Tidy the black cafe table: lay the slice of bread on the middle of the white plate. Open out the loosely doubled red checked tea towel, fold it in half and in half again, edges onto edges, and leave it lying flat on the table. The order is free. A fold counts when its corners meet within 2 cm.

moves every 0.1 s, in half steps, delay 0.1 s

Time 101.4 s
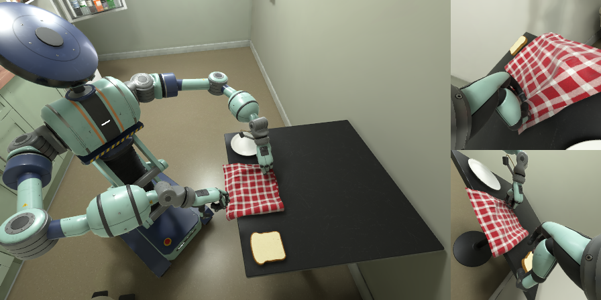C548 R484681337529594481585483550038t515510614i515583615m506544574r490540566e374625300 L536707400517598502488500599000t518459605i519445607m507455563r489457556e479646490

hold
hold
L498498500500494500500
L500498498500490500500
L502498498500490500500
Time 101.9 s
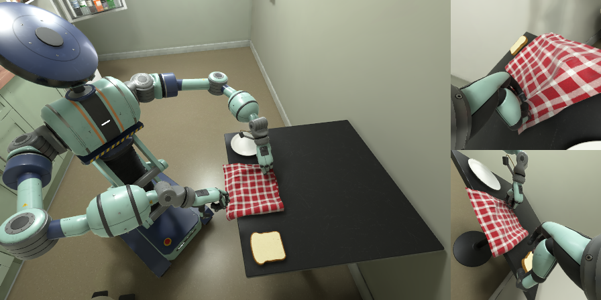C548 R483681337529594481585483550038t515510614i515583615m506544574r490540566e374625300 L536707400517598503486500599000t518459606i519445607m507455563r489457556e479646490

L502500496498490500500
L502500496498490500500
L500502498500490500500
L500506498500490500500
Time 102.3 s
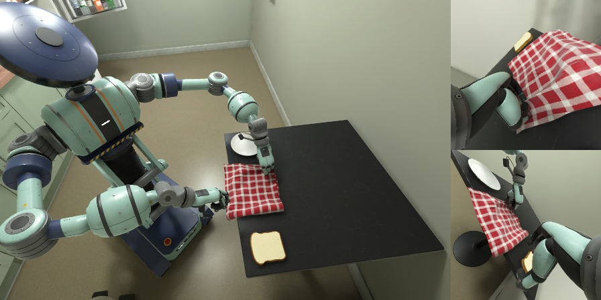C548 R483681337530594481585483550038t515510614i515583615m506544574r490540566e374625300 L537707399517599503479501598000t518459606i519445607m507455563r489457556e479646490

L498510500500492500500
L498508500t500500499i500500499m500501502r501501502
Lt500509501i499492500m500501506r501501505
Lt499514500i498486501m500503509r501503507
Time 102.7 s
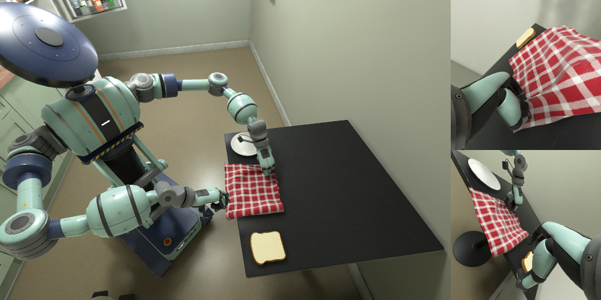C548 R483681337530594481585483550038t515510614i515583615m506544574r490540566e374625300 L537709398516599504474500596000t518459606i519445607m507455563r489457556e479647489

Lt499515502i498487501m500501508r500502507
Lt500510502m500500506r500501505
Lt500505500r500500503
hold
